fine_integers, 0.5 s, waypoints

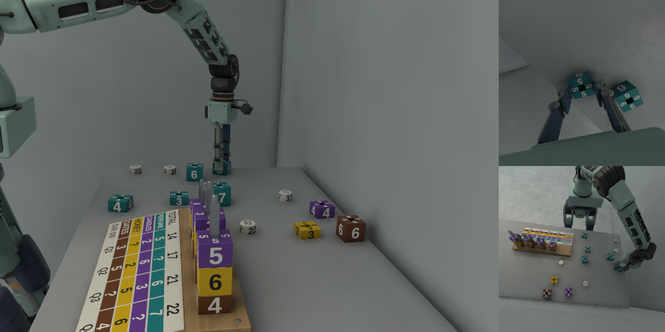R 576 292 837, 0 0 -100, -51 -86 0, 43. Base. Camera 308 -993 1197, 25 93 -27, 97 -25 4
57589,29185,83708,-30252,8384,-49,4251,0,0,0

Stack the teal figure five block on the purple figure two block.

55419,21651,89887,-30532,7287,-77,3173,-2,-11,0
